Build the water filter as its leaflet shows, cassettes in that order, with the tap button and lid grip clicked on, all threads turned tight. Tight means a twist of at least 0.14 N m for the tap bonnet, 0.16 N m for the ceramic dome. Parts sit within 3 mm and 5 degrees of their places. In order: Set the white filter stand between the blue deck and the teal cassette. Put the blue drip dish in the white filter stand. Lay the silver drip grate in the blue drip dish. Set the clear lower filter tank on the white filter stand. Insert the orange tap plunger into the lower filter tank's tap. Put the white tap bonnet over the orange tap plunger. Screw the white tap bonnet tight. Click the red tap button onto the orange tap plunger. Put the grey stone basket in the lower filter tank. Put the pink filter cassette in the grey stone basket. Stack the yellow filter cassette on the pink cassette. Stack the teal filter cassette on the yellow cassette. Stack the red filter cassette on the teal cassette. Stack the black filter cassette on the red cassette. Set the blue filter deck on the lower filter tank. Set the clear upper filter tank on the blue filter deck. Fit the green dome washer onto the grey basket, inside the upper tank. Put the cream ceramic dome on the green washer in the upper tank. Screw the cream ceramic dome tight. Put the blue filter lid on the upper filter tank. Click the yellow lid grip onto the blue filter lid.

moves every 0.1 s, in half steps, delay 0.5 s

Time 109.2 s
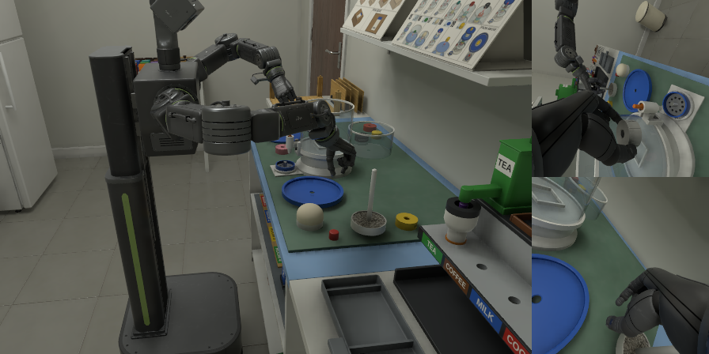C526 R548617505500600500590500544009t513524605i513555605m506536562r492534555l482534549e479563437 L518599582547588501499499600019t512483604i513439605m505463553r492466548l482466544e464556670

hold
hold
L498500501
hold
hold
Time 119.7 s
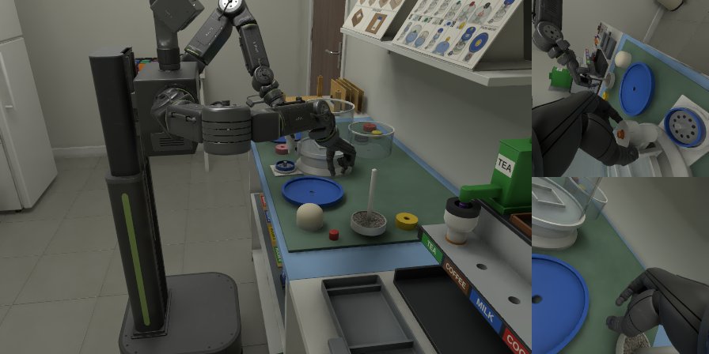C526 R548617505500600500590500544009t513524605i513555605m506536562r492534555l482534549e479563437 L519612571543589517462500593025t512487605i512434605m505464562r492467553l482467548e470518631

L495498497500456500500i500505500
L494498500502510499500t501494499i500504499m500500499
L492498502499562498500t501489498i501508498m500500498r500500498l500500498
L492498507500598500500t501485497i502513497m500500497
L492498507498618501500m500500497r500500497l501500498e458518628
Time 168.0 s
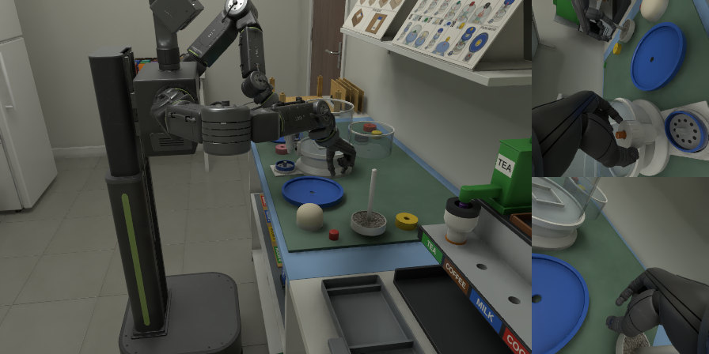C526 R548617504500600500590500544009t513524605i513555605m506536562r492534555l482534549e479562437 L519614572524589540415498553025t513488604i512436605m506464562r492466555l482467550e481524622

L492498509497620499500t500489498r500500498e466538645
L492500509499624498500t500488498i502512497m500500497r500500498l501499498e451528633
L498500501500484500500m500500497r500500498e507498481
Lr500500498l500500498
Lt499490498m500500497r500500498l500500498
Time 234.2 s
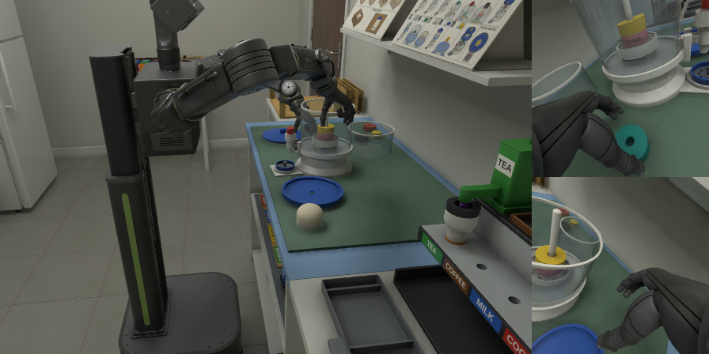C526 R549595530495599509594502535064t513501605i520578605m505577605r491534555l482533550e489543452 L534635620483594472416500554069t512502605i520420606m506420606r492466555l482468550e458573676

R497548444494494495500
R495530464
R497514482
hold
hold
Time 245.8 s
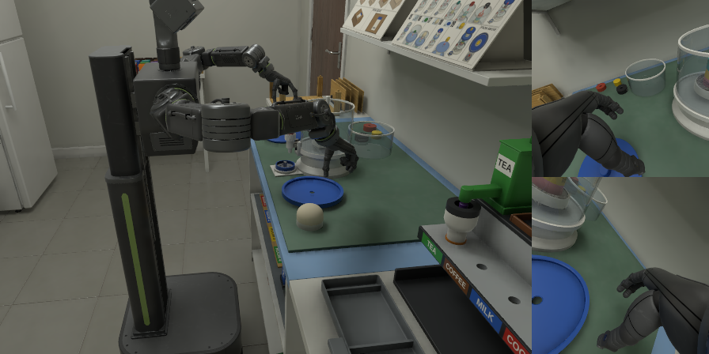C526 R548617505500600501590499544064t513501605i520578605m505577605r491534555l482533550e479562437 L513605637515592465408501461069t513502604i520420605m505420605r492466555l482467550e420576683

hold
L493506504
hold
hold
hold
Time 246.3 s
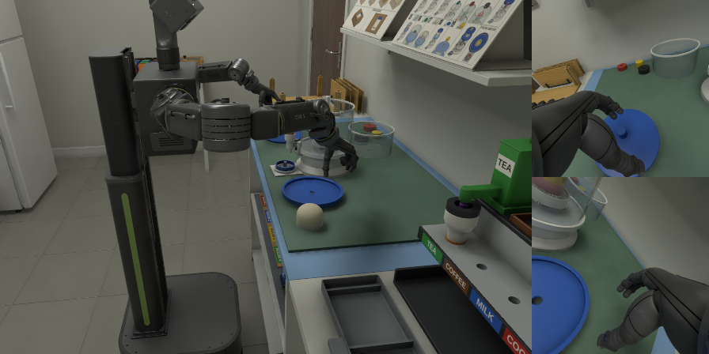C526 R548617505500600501590499544064t513501605i520578605m505577605r491534555l482533550e480561437 L502616648522592467416500445069t513502604i520420605m505420605r492466555l482467550e403588678

hold
hold
hold
L499498498
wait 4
B498502494
B496507483
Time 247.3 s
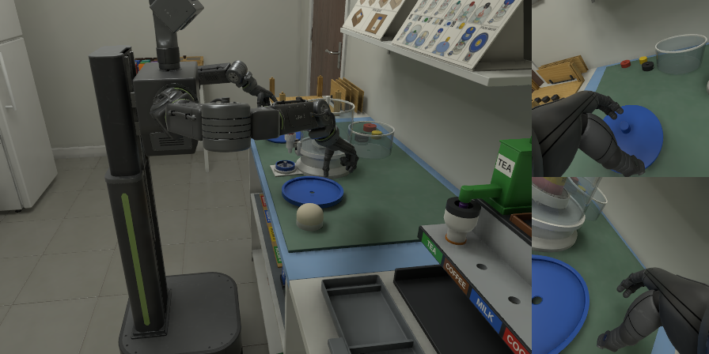C526 R548617505500600501590499544064t513501605i520578605m505577605r491534555l482533550e480561437 L501617648522592468417500445069t513502604i520420605m505420605r492466555l482467550e402589678

B493513470
B490518459
B487522448
B485525439
B484529431
L498500501 B483531425
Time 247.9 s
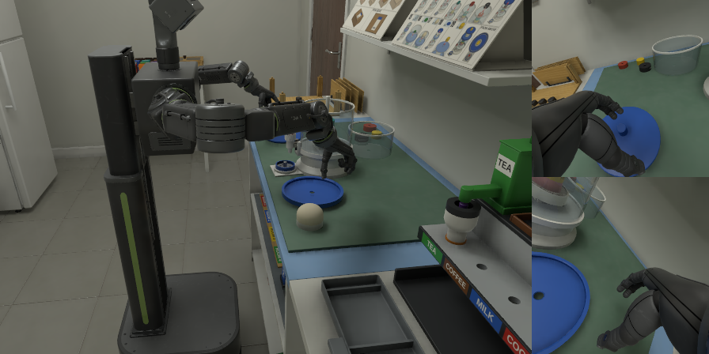C526 R545617501500600501591500540064t513501605i520578605m505577605r491534555l482533550e473561437 L504617646520592467414500448069t513502604i520420605m505420605r492466555l482467550e406589681

B482533421
B482534420
B482535420
B482533422
B483531426
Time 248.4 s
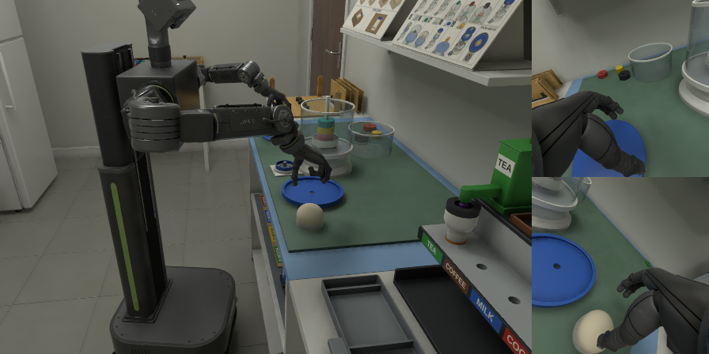C526 R521617486501600501598499519064t513501605i520578605m505577605r491534555l482533550e437561440 L514617637512592463405500469069t513502604i520420605m505420605r492466555l482467550e427589692

B485529432
B486526439
B488521449
B490516460
B493512471
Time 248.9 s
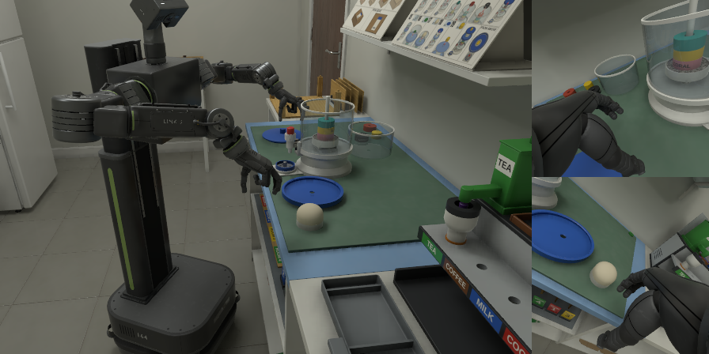C526 R488617476501600500600499491064t513501605i520578605m505577605r491534555l482533550e394561455 L524617623501592461400500497069t513502604i520420605m505420605r492466555l482467550e456589700

B496507483
hold
hold
hold
hold
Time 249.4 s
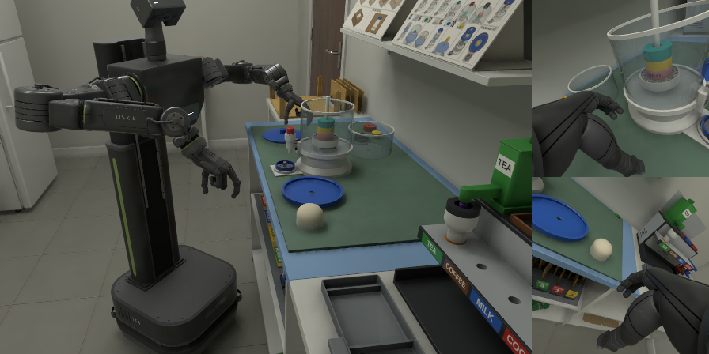C526 R467617475501600500596499473064t513501605i520578605m505577605r491534555l482533550e371561470 L528617613494592461401500514069t513502604i520420605m505420605r492466555l482467550e474589701

hold
hold
hold
hold
L515502514500494500500
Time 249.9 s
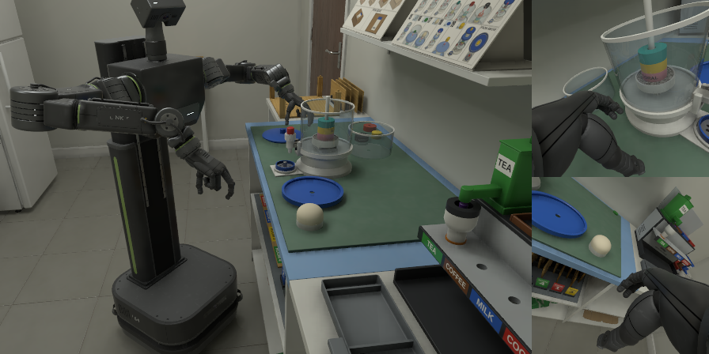C526 R466617474501600500596500472064t513501605i520578605m505577605r491534555l482533550e370561471 L528617612494592462401500515069t513502604i520420605m505420605r492466555l482467550e475589701

L532506530498488501500
L555512548498480501500
L572516561497476499500
L586518574497470499500e492506502
L597520583497466499500e501504497
L605522587497462499500e511502495
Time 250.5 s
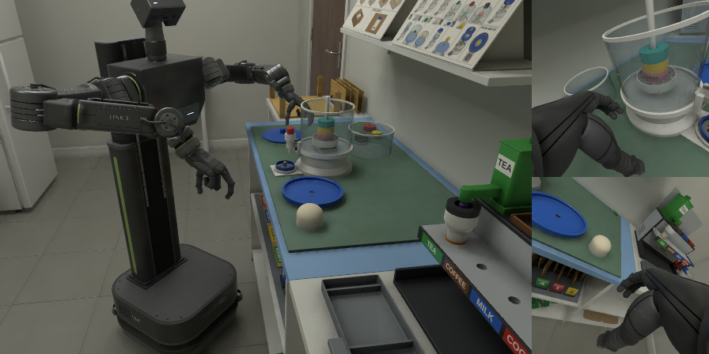C526 R466617474501600500596499472064t513501605i520578605m505577605r491534555l482533550e370561471 L530618613495592461401500513069t513502604i520420605m505420605r492466555l482467550e474589701

L608524590497460499500e518496492
L610524591497460499500
L611524593497460499500
L611524593497460497500
L611522593497460497500e545458484
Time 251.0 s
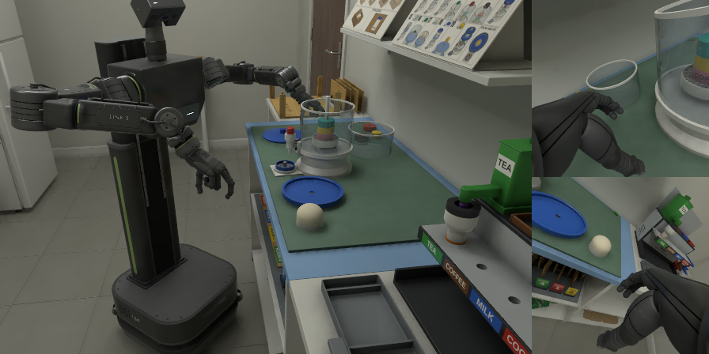C526 R466617474501600500596499472064t513501605i520578605m505577605r491534555l482533550e370561471 L547621627502591459400500494069t513502604i520420605m505420605r492466555l482467550e473590701

L610522591499460496500e554454477
L610522591499460496500e561448473
L610522589499460496500
L610522589499460496500
L609522588499462496500
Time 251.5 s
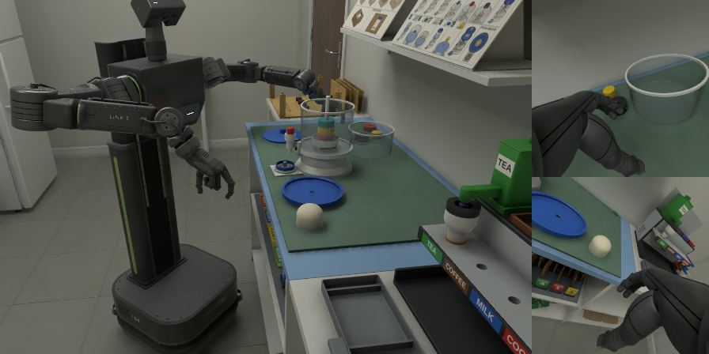C526 R466617475501600500596499472064t513501605i520578605m505577605r491534555l482533550e370561471 L570626644513590459405499468069t513502604i520420605m505420605r492466555l482467550e479586699

L606522586499462496500
L600518580499464496500
L589514571499468496500
Re502500499 L574510556501474496500e565510425
L558508545501478496500
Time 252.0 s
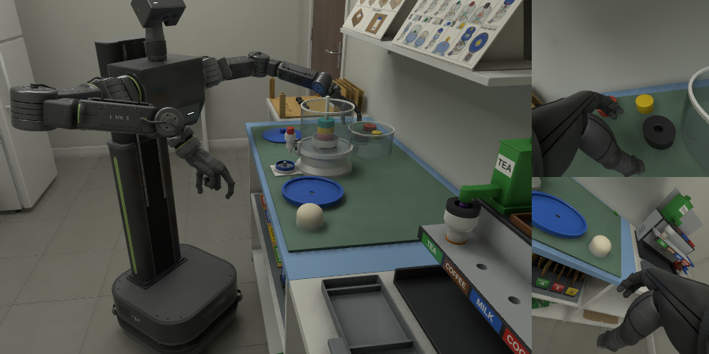C526 R466617475501600500596499472064t513501605i520578605m505577605r491534555l482533550e370561471 L592631662524589462417499444069t513502604i520420605m505420605r492466555l482467550e492577692

L536506529
hold
hold
hold
hold
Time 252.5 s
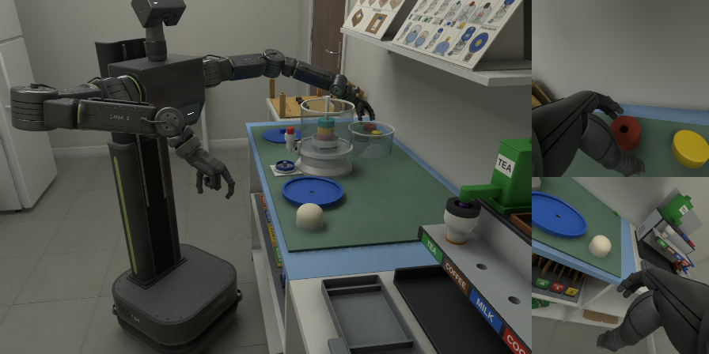C526 R466617475501600500596499472064t513501605i520578605m505577605r491534555l482533550e369561471 L609635675533588467430499429069t513502604i520420605m505420605r492466555l482467550e505576677

hold
hold
hold
hold
hold
L495514497
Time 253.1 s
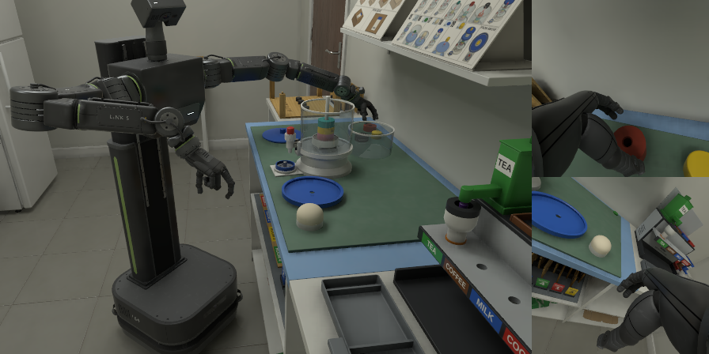C526 R466617475501600500596500472064t513501605i520578605m505577605r491534555l482533550e369561471 L612635677535588468432500427069t513502604i520420605m505420605r492466555l482467550e508577674

L493530498
L493540498
L496536499t500497500i500503500m500503500
L497524499t500491500i500509500m500509500
L498514501t500488500i500512500m500512500
Lt500488500i500512500m500512500
Lt500497500i499501500m500501500
Lt500492500i499502500m500501500r500500498l500500499
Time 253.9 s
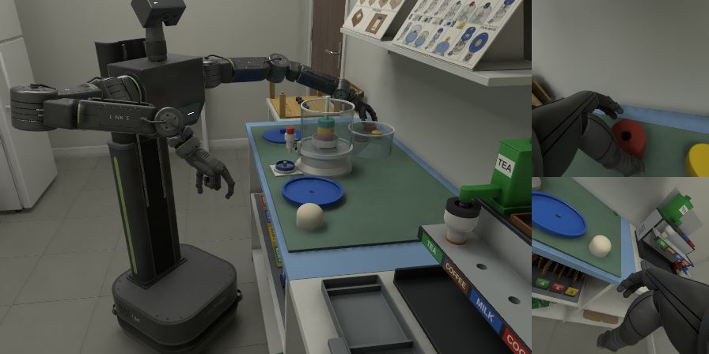C526 R466617475501600500596499472064t513501605i520578605m505577605r491534555l482533550e369561471 L612641677535588468432500427068t513501604i520420605m505420605r492466555l482467550e508579673

Lt500485499i499505500m500504499l500500498
Lt500484499i499507500m500506499r500500498
Lt501483498i499510499m499509498r500500498l501500498
L497496499m499510498r500500498l501500498
L494480495r500500498
L490462488500504500500t500483498m500509499r500500498l500500498
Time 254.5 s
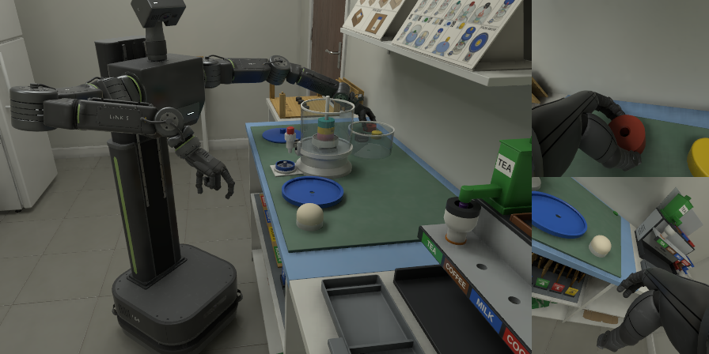C526 R466617474501600500596499472064t513501605i520578605m505577605r491534555l482533550e369561471 L612643677535588468432500427050t513492605i520429605m506429605r492466554l482467549e509580672

L478444469500510500500r500500498l500500498
L464434446500518500500
L451428425500524500500r500500498l500500498
L442422409500528500500
L436420401500530500500
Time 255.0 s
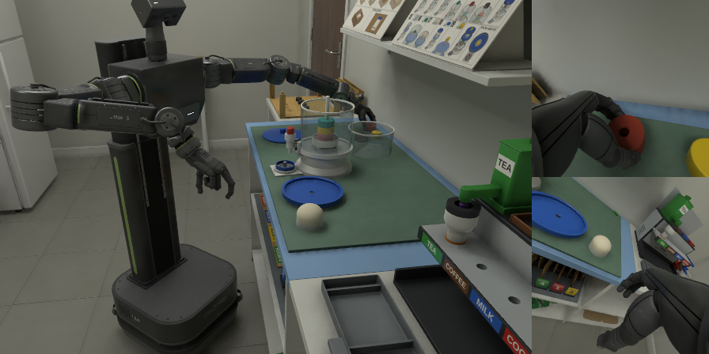C526 R467617475501600500596500472064t513501605i520578605m505577605r491534555l482533550e369561471 L612641677534588468432500427049t513492605i520430605m505430605r492466551l483467546e508579673

L434416395497532499500m500508499r500499499l500499499
L434416395497532499500
L434416395498534501500
L432418396500534500500
L432418396500534500500r499499499l500499500
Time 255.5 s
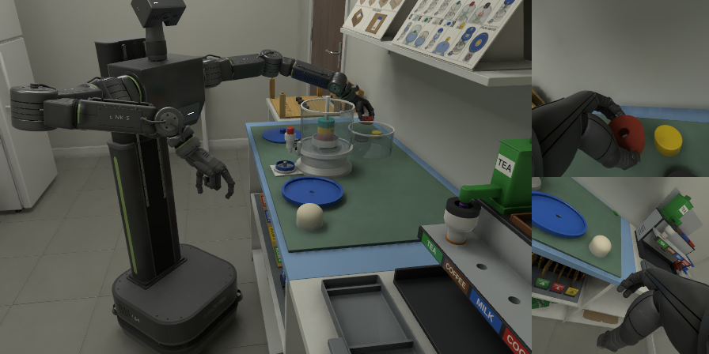C526 R466617475501600500596500472064t513501605i520578605m505577605r491534555l482533550e369561471 L603628663529589464422500437049t512492605i520430605m505430605r492466549l482467544e500575684

L431418394500534500500
L433418393501534502500
L433420393499534503500
L433418393498534501500
L434420395498534501500
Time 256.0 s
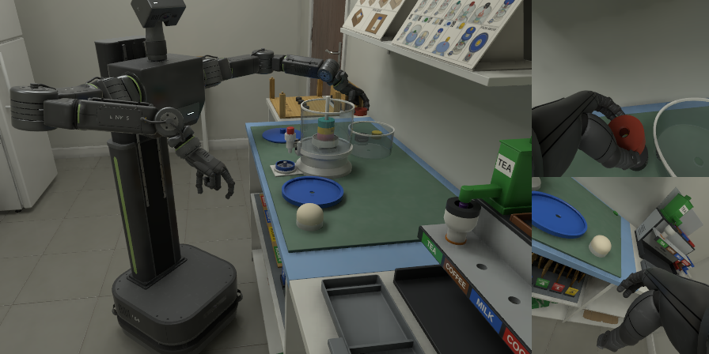C526 R466617475501600500596500472064t513501605i520578605m505577605r491534555l482533550e370561471 L590612643521588458411501455049t512492605i520430605m505430605r492465548l482466543e494574690

L434418395500534500500
L433420393501534502500e525468471
L433420393501532502500e530462468
L433422391500532500500e530456463
L433424393500532500500
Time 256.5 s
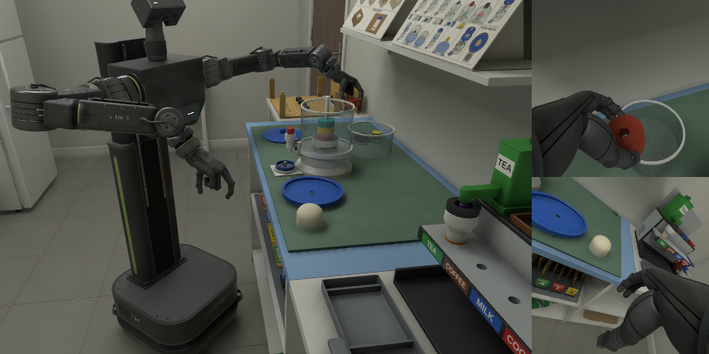C526 R466617475501600500596500472064t513501605i520578605m505577605r491534555l482533550e370561471 L577596622512588454403500476049t512492605i520430605m505430605r491464547l482465543e495572689

L431430392500532500500
L431438394498532501500
L435454399498530501500
L442474409498526501500
L455500430500522500500
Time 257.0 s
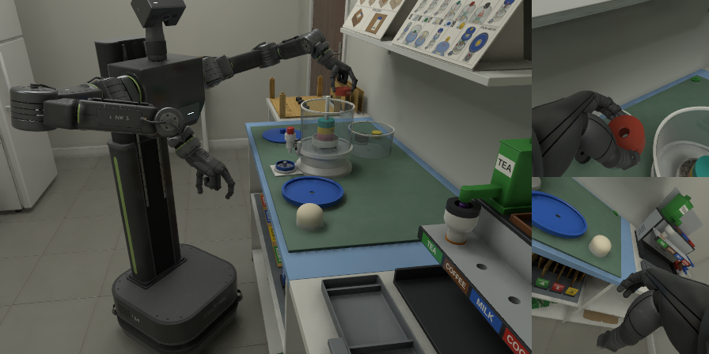C526 R466617474501600500596500472064t513501605i520578605m505577605r491534555l482533550e370562471 L564581601502589453400500497049t512492605i520430605m505430605r491464547l482465543e500566683

L469520453500518500500
L482522474
hold
hold
hold
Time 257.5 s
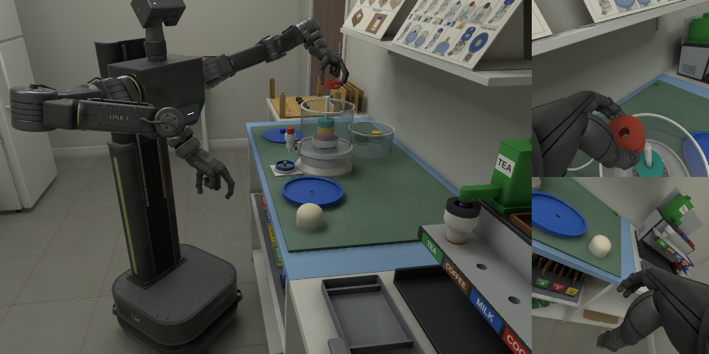C526 R466617474501600500596499472064t513501605i520578605m505577605r491534555l482533550e369562471 L551573582492588454401500516049t512492605i520430605m505430605r491464547l482465543e506559674

hold
hold
hold
hold
L499498503
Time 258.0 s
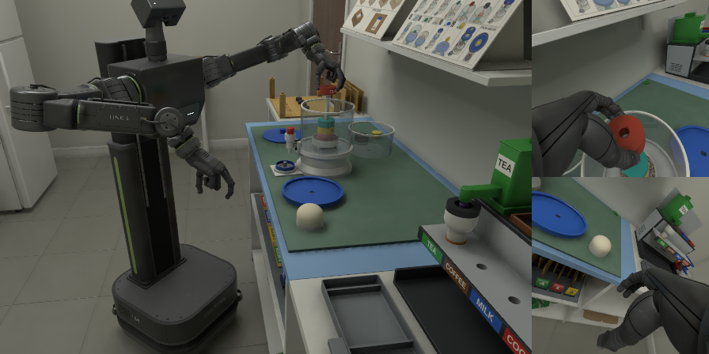C526 R466617474501600500596499472064t513501605i520578605m505577605r491534555l482533550e369562471 L549576579490588454402500521049t512492605i520430605m505430605r491464547l482465543e507560673

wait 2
L500506500502500499500
L500512500504500499500
L499518498
L500520500
L498528501
L498540501
L498556501e498510507
L498568501
L499574503
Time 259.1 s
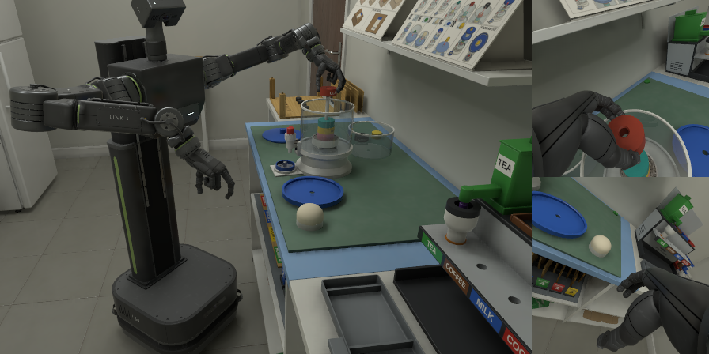C526 R466617474501600500596499472064t513501605i520578605m505577605r491534555l482533550e369562471 L550578579490589456402500521049t512492605i520430605m505430605r491464547l482465543e507560673

L497572503
L497560503
L498544501
L498526501
hold
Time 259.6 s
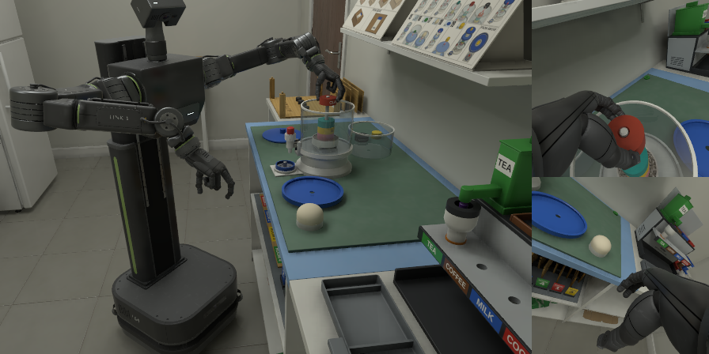C526 R466617474501600500596499472064t513501605i520578605m505577605r491534555l482533550e369561471 L550588578491589456402500521049t512492605i520430605m505430605r491464547l482465543e506563674

hold
hold
hold
L498496501t500491499i500504500m500504499
Lt501500500i500501500m500501500
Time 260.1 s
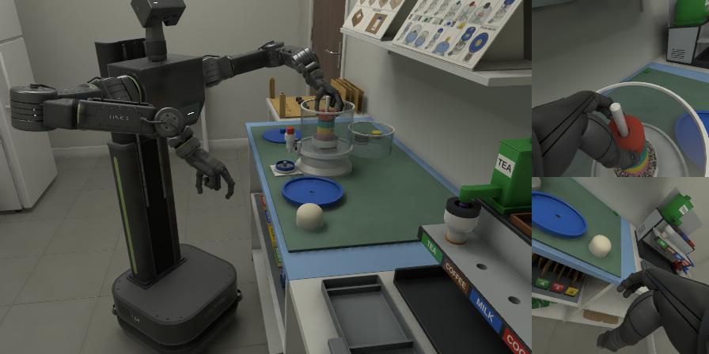C526 R466617474501600500596499472064t513501605i520578605m505577605r491534555l482533550e369561471 L550598579490589456402500521049t512492605i520430605m505430605r491464547l482465543e506565675

Lt500501500i500499500m500499500
Lt500501500i500498500m500498500
Lt500501500i500497500m500497500
Lt500502500i500497500m500497500
Lt500505500i500495500m500495500r500500501l500501502
L499498503r500501505
Ll501502504
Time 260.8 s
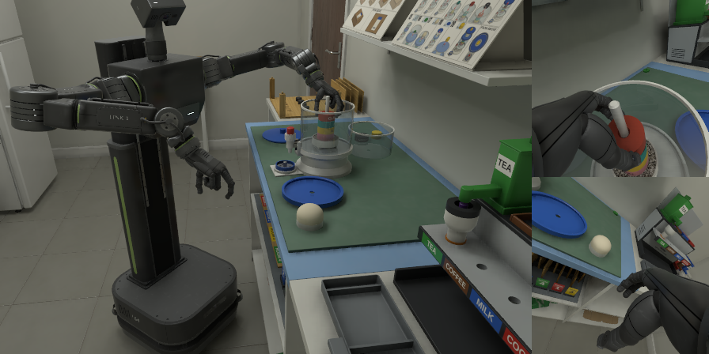C526 R466617474501600500596499472064t513501605i520578605m505577605r491534555l482533550e369561471 L550598579490589456402500521052t512494605i520429605m505429605r491464547l482465543e506565675

Lr500501503l500501502
Lr500500502l501502503
Lr500500502
L498496501t500503500i500497500m500497500l501501502
L498478501r500500502
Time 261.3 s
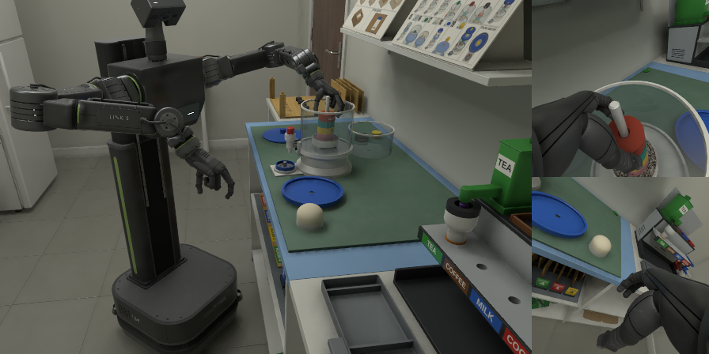C526 R466617474501600500596499472064t513501605i520578605m505577605r491534555l482533550e369561471 L550598579490589456402500521062t512498605i520423605m505423605r491465550l481466545e506565675

L497458503500498500500m500497500l500500501
L499432511500490500500
L503418522500482500500r500500501l500499501
L515414541500470500500
L528424563500460500500
L549448583498456501500
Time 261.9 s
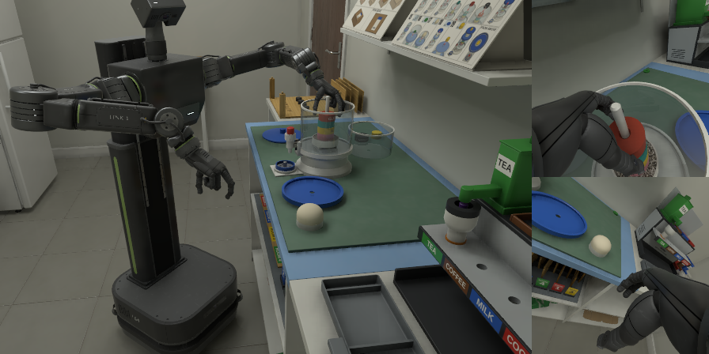C526 R466617474501600500596499472064t513501605i520578605m505577605r491534555l482533550e369561471 L550596579491589456402500521069t512502605i520420605m505420605r491466554l482468549e506565675

L566476597498456501500e481502525
L580510601498460501500
L587536597500464500500
L589562577500470500500
L591580556500474500500
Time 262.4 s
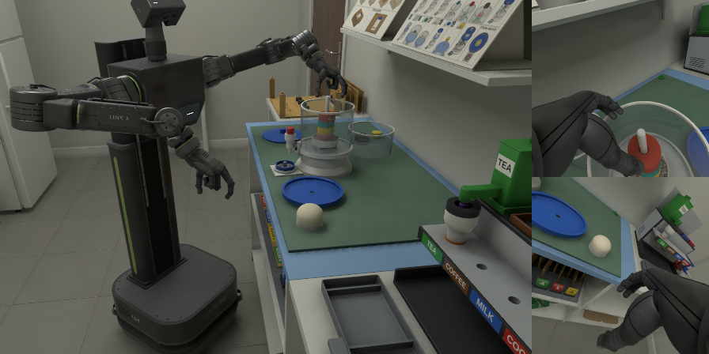C526 R466617474501600500596499472064t513501605i520578605m505577605r491534555l482533550e369561471 L554581587499589455400500502069t512502605i520420605m505420605r491466555l482467550e505562677

L592592528499478498500
L592594505499482498500
L584586486499486498500
L574576477499488498500
L561558475
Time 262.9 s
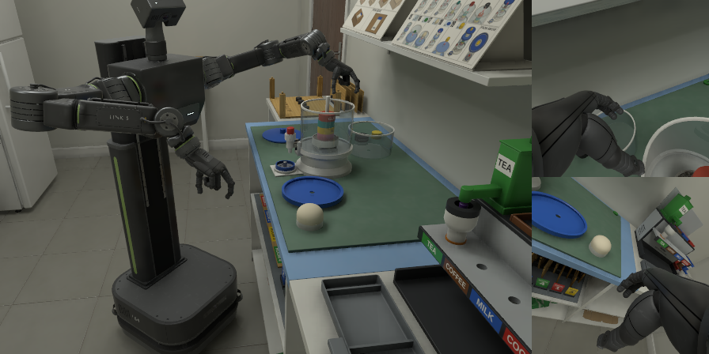C526 R466617475501600500596499472064t513501605i520578605m505577605r491534555l482533550e369562471 L571588604509589455402499478069t512502605i520420605m505420605r491466555l482467550e502565680

L547544477501494497500
L528528483
hold
hold
hold
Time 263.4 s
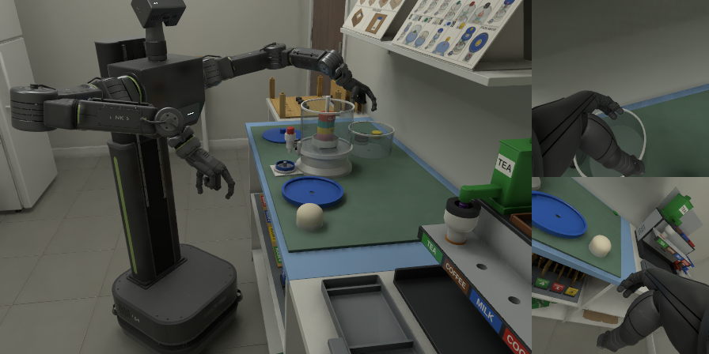C526 R466617474501600500596499472064t513501605i520578605m505577605r491534555l482533550e369562471 L588604602514588455405499469069t512502605i520420605m505420605r491466555l482467550e509567672

hold
B500499501
L498498501 B503495508
B509487521
B516478537
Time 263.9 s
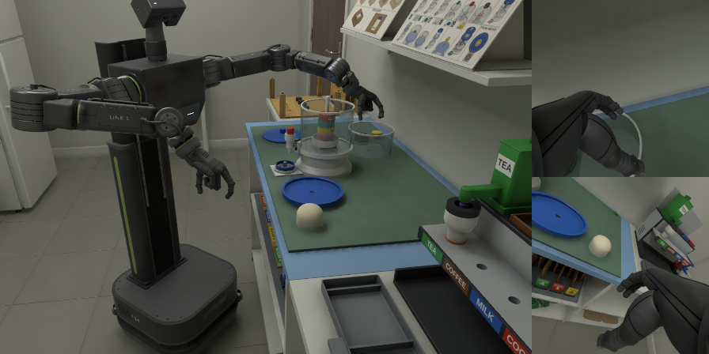C526 R466617474501600500596499472064t513501605i520578605m505577605r491534555l482533550e369562471 L592608600515589456406500467069t512502605i520420605m505420605r491466555l482467550e511567668

L500500494500500500500 B522470551
L498498494 B527464562
B530459569
B532457574
B533457574
B532459571
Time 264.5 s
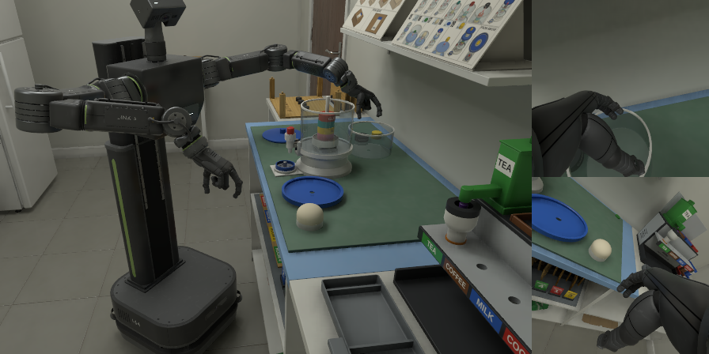C526 R475616473501600500598499480064t513501605i520578605m505577605r491534555l482533550e382562458 L591608607518588457408500460069t512502605i520420605m505420605r491466555l482467550e504567668

B528462564
B523468555
B518476542
B511484527
B505493512
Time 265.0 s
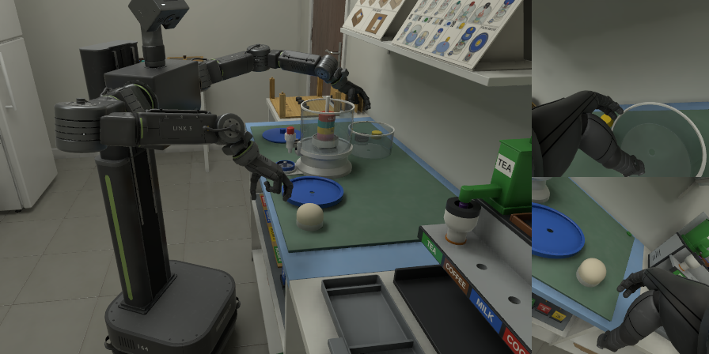C526 R508617469501600500600499505064t513501605i520578605m505577605r491534555l482533550e422562432 L586607628529588463421500438069t512502605i520420605m505420605r491466555l482467550e486567666

hold
hold
hold
hold
hold
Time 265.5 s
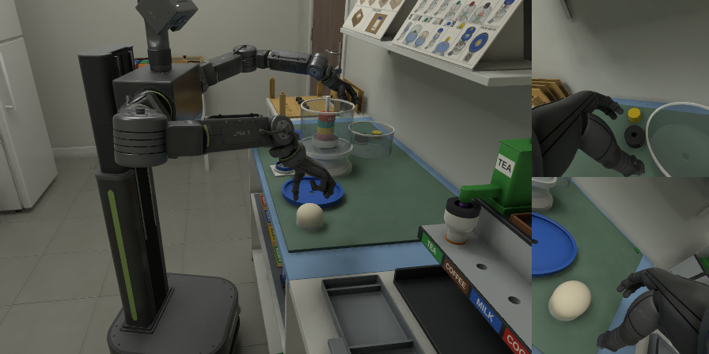C526 R528617471500600501598500521064t513501605i520578605m505577605r491534555l482533550e444562422 L580608640534589468432500427069t512502605i520420605m505420605r491466555l482467550e476567663

hold
hold
hold
L508514504
L519532507
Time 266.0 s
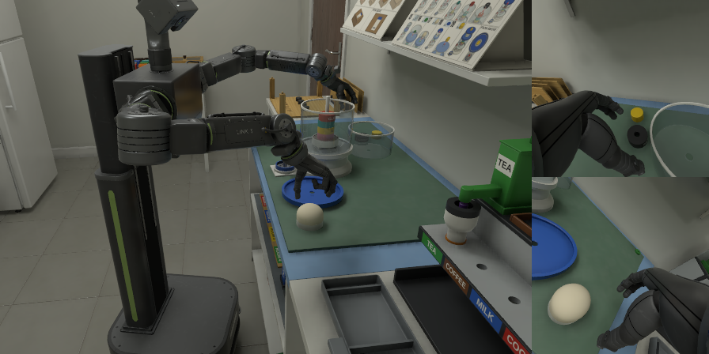C526 R528617471500600500598500521064t513501605i520578605m505577605r491534555l482533550e444562422 L580608641534588468432500427069t512502605i520420605m505420605r491466555l482467550e476567663

L530552509
L540568513
L547580517
L552588517
L550586518
